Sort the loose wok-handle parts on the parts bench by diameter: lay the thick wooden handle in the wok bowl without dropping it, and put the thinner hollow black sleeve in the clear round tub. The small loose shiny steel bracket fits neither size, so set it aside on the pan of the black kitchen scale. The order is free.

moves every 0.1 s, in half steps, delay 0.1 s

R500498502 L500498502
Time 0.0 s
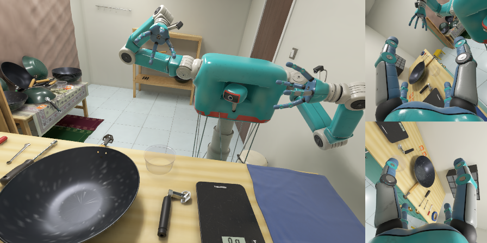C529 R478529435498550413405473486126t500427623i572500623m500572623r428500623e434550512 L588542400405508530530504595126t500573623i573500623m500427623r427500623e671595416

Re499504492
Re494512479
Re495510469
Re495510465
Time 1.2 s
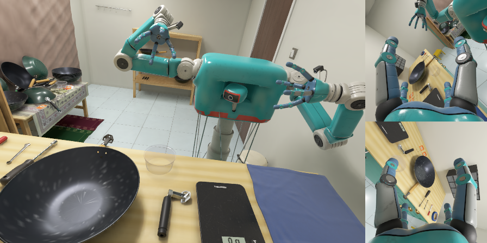C529 R477529435498549413405473487126t500427623i572500623m500572623r428500623e432556493 L588542400405508530530504595126t500573623i573500623m500427623r427500623e671595416

Rt500501500i499500500m500499500r501500500e502506460
R491510487502504496500t500509500i491500500m500491500r509500500e504516462
R477532464507510491500t500512500i488500500m500488500r512500500e504532476
R468548443512516485500t500511500i489500500m500489500r511500500e503538492
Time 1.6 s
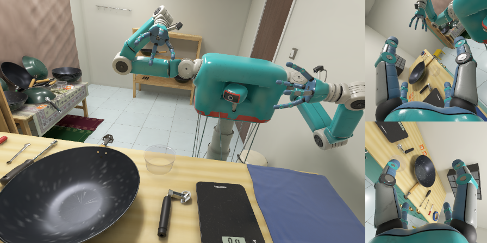C529 R475532431497552414403476489115t500435624i564500624m500564624r436500624e432560486 L588542400405508530530504595126t500573623i573500623m500427623r427500623e671595416

R465558430514522481500t500508499i490500499m500490499r510500499
R469564425516524481500t500506500i489500500m500489500r511500500
R474564421516522481500t500505500i489500500m500489500r511500500
R480562418514522481500t500505500i488500500m500488500r512500500
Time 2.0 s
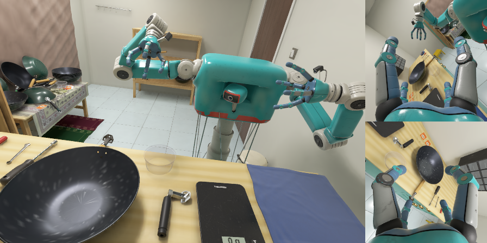C529 R468546415491562422401491503093t500445623i552500623m500552623r448500623e432564486 L588542400405508530530504595126t500573623i573500623m500427623r427500623e671595416

R486560414514524481500t500507500i489500500m500489500r511500500
R494558415514522481500t500508500i489500500m500489500r511500500
R500556418512520483500t500509500i490500500m500490500r510500500e503452470
R504554420512520483500t500508500i495500500m500495500r505500500e508482440
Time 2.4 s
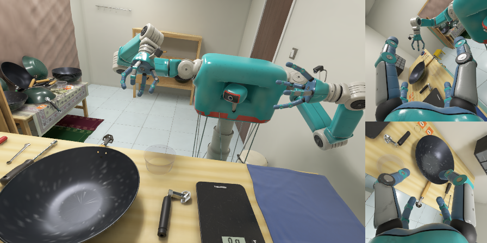C529 R467560396489572431402503519072t500454623i539500623m500539623r461500623e432556482 L588542400405508529530504595126t500573623i573500623m500427623r427500623e671595416

R510552417512520483500t500509500i496500500m500496500r504500500e515516413
R521554412512520483500t500502500i495500499m500495499r505500499e522524404 L500498500
R529554412512520483500t500513497i479500494m500479494r521500494e532532399
R535550415512522483500t500505500i499500500m500499500r501500500
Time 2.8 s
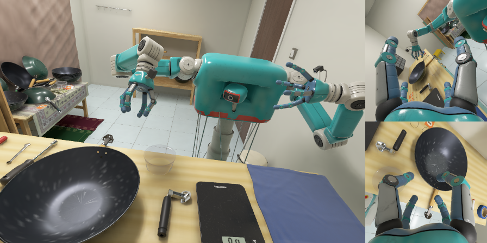C529 R470572378488579440407513535055t500462623i531500622m500531622r469500622e437560462 L588543400405508529530504595126t500573623i573500623m500427623r427500623e671595416

R540552418514520483500t500512497i488500496m500488496r512500496
R544550418512520483500t500498501i509500502m500509502r491500502
R550548421512520483500
R556546423512520485500
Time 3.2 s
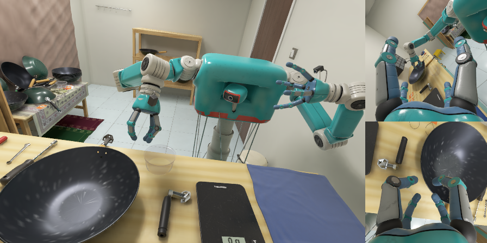C529 R479584360491587451416520551049t500467623i530500622m500530622r470500622e449568442 L588542400405508530530504595126t500573623i573500623m500427623r427500623e671595416

R560546426512518485500i505500501m500505501r495500501
R563544430510518485500
R563540436510518485500
R560534446507516487500
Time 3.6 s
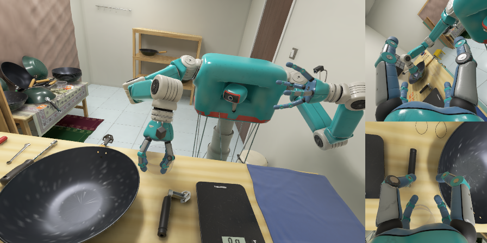C529 R492594344495592460426524563056t500465623i534500623m500534623r466500623e465570427 L588543400405508530530504595126t500573623i573500623m500427623r427500623e671595416

R553526457507512491500
R539518468505508492500
R522508484502506496500
R507502495
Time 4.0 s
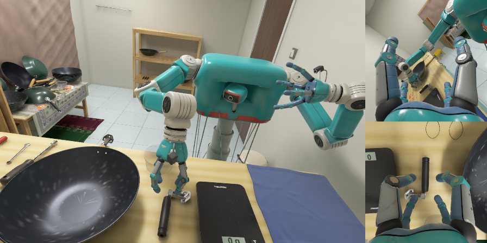C529 R501599337498594465433525570056t500465623i535500623m500535623r465500623e476570420 L589543400405508530530504595126t500573623i573500623m500427623r427500623e671595416

hold
hold
hold
hold
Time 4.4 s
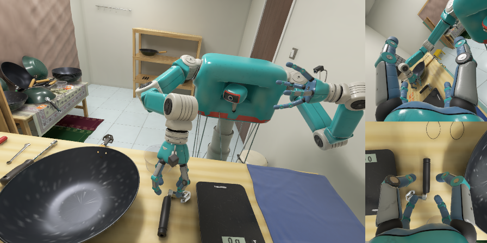C529 R501600336498593464433525570056t500465623i535500623m500535623r465500623e476570420 L588543400405508530530504595126t500573623i573500623m500427623r427500623e671595416

R500496504
R502494504
R500494504
R500494502
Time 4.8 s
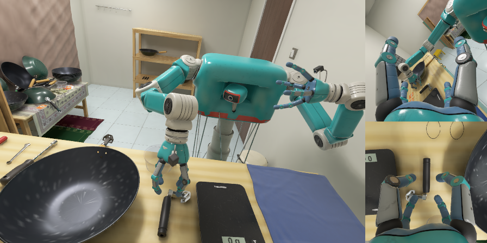C529 R501599337498593464433525570056t500465623i535500623m500535623r465500623e476570420 L588542400405508530530504595126t500573623i573500623m500427623r427500623e671595416

R500496502
hold
R500506502
R500528500
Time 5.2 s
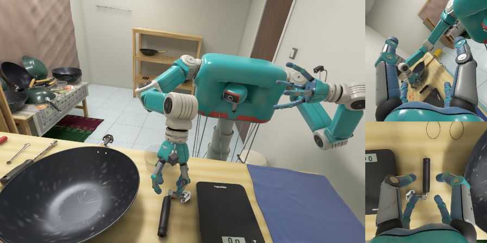C529 R501600337498593464433525570056t500465623i535500623m500535623r465500623e476570420 L588542400405508530530504595126t500573623i573500623m500427623r427500623e671595416

R500548498
R498558500
R498558500e505536509
R500550500
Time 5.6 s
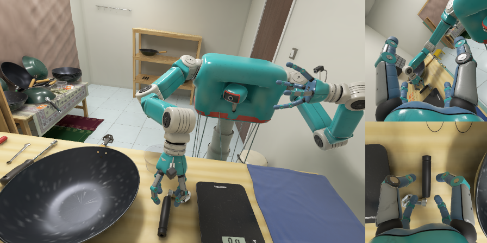C529 R501612336498593464433525570056t500465623i535500623m500535623r465500623e476576421 L588543400405508530530504595126t500573623i573500623m500427623r427500623e671595416

R502542502
R500532502
R500522502t500506500i493500500m500493500r507500500
R500510502t500512500i488500500m500488500r512500500
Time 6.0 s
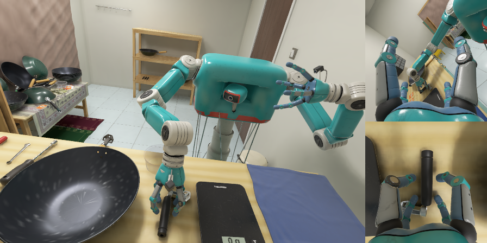C529 R501620336498593464433525570054t500466623i534500623m500534623r466500623e477580422 L588542400405508530530504595126t500573623i573500623m500427623r427500623e671595416

R500502502t500512500i488500500m500488500r512500500
R500500502t500512500i488500500m500488500r512500500
Rt500503499i495500498m500495498r505500498
R500500502t500504497i491500495m500490495r510500495
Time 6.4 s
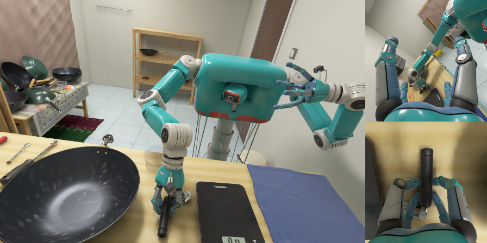C529 R501620336498593464433525570031t500479623i523500624m500524624r476500624e477580422 L588542400405508530530504595126t500573623i573500623m500427623r427500623e671595416

R500502502t500509494i484500491m500483491r517500491
R502502502t500510495i483500492m500482491r519500491
R502502502i484500493m500483492
Rr518500492
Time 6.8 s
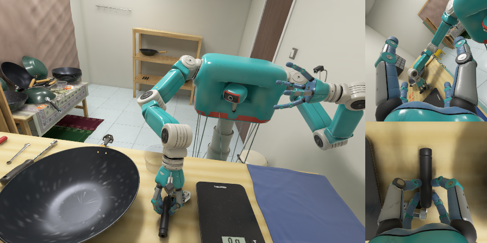C529 R501621336498593464433525570029t500479621i521500622m500522622r477500622e477580422 L588542400405508530530504595126t500573623i573500623m500427623r427500623e671595416

R500504502
hold
hold
hold
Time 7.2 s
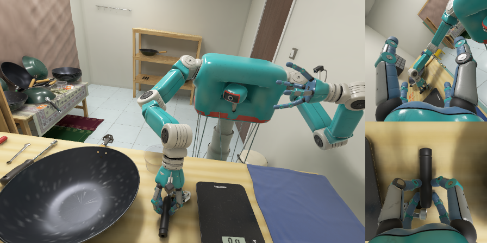C529 R501621336498593464433525570029t500480621i521500622m500522622r477500622e477581422 L589542400405508530530504595126t500573623i573500623m500427623r427500623e671595416

R500498502
R500482502
R500460502
R499434506
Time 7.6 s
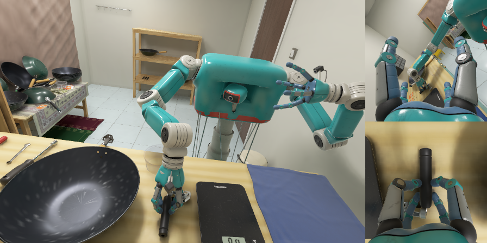C529 R501618336498593464433525570029t500479621i521500622m500522622r477500622e477579422 L588543400405508530530504595126t500573623i573500623m500427623r427500623e671595416

R499424510
R496428516500502500500
R496446516
R497470510
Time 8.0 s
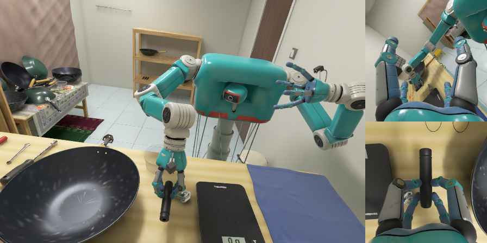C529 R500604339497593464434525570029t500479621i521500622m500522622r477500622e474573422 L588542400405508530530504595126t500573623i573500623m500427623r427500623e671595416

hold
hold
hold
R496486524506496501500
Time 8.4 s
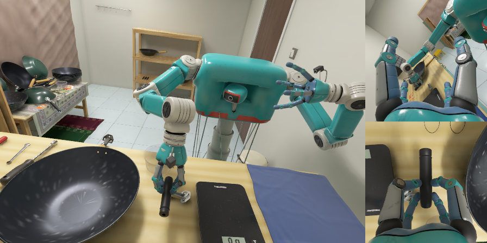C529 R500603339497593465434525570029t500479621i521500622m500522622r477500622e474573422 L588543400405508530530504595126t500573623i573500623m500427623r427500623e671595416

R491476549514492501500
R483472567522488502500e477494512
R483472573528486503500e475482512
R485474573530486503500e469462511
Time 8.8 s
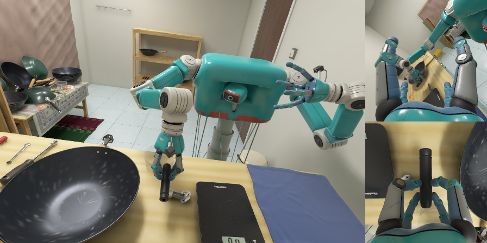C529 R498598352498598478427514567029t500479621i521500622m500522622r477500622e468570424 L588542400405508530530504595126t500573623i573500623m500427623r427500623e671595416

R483476571532486505500e469452513
R483478569532484505500e473454513
R485478567532484503500e477452512
R485478569532484503500m499484493e479454512
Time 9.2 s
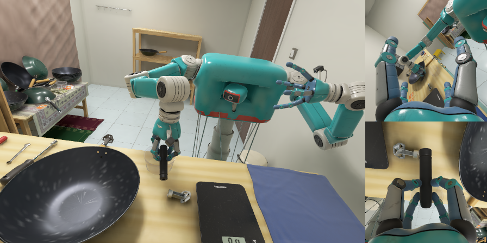C529 R494594367496600501420496559029t500479621i521500622m500522622r477500622e462560427 L588543400405508530530504595126t500573623i573500623m500427623r427500623e671595416

R485480573530486503500e474456520
R482498577530486503500e474466522
R483516573528486503500e476474522
R486538557520490502500e480480520 Le500500500
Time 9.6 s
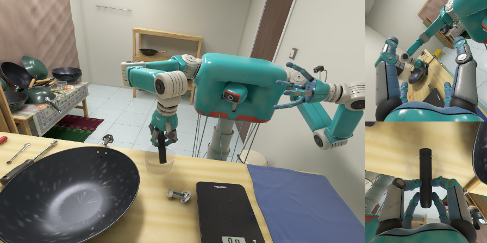C529 R491594383492597522414483548029t500479621i521500622m500522622r477500622e456552432 L588542400405508530530504595126t500573623i573500623m500427623r427500623e671595416

R492552537512496501500e484488515
R496552520e491494509
R499546508e498498502
R500536502e500502500
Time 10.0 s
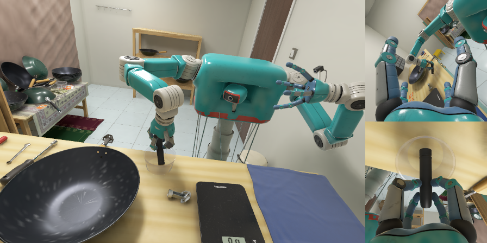C529 R490605388491596527413480545029t500479621i521500622m500522622r477500622e454550434 L588542400405508530530504595126t500573623i573500623m500427623r427500623e671595416

R500526502500498500500t500506497i488499494m499488495r514499494
R500512502t500502499i496500498m500496498r505500498
R500500500t500499500i501500500m500501500r499500500
Rt500498500i502500500m500502500r498500500
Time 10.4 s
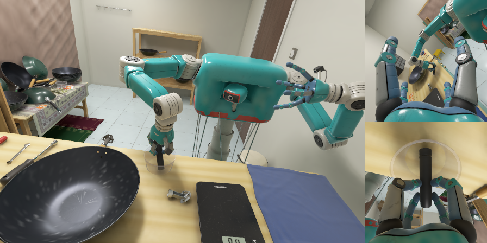C529 R490609388491596527413480544031t500479621i521500622m500523622r476500623e454551434 L588542400405508530530504595126t500573623i573500623m500427623r427500623e671595416

Rt500496500i504500500m500503500r497500500
Rt500495501i505500501m500503500r497500500
Rt500493501i508500501m500506500r494500500
Rt500494501
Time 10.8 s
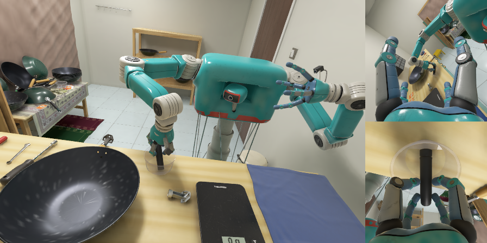C529 R490609388491596527413480544040t500474622i526500623m500527622r472500623e454552434 L588542400405508530530504595126t500573623i573500623m500427623r427500623e671595416

Rt500495501
R500492502m500502501
R500472502i502500500
R500448500498502500500
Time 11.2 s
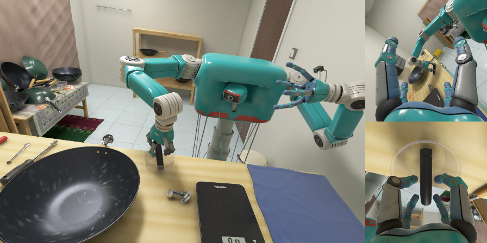C529 R490607388491596527413480544049t500469623i531500623m500531623r468500623e454551434 L588543400405508530530504595126t500573623i573500623m500427623r427500623e671595416

R502424500490504499500
R504406496484508498500t500501500i499500500m500498499r501500500
R508400485476510498500t500504499i493500499m500493498r506500499
R515406467472512495500t500501500i499500500m500499500r501500500
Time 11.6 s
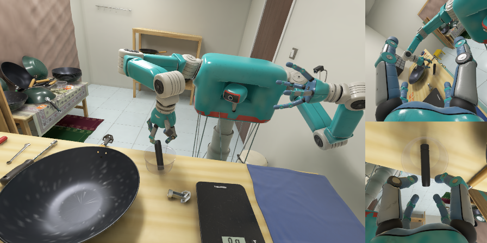C529 R490589386493598516415486551045t500470623i530500623m500529623r470500623e453542436 L588542400405508530530504595126t500573623i573500623m500427623r427500623e671595416

R525426446468514495500t500499500
R535452429466516497500m500503501r498500501
R538478419466516497500
R540500420466516495500
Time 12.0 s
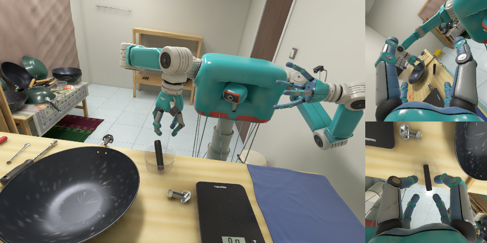C529 R497578371497600493421502562047t500469623i530500623m500530623r469500623e457539432 L589542400405508530530504595126t500573623i573500623m500427623r427500623e671595416

R538526423466516495500
R533548433466514497500
R523570454468512497500
R513582473472512495500
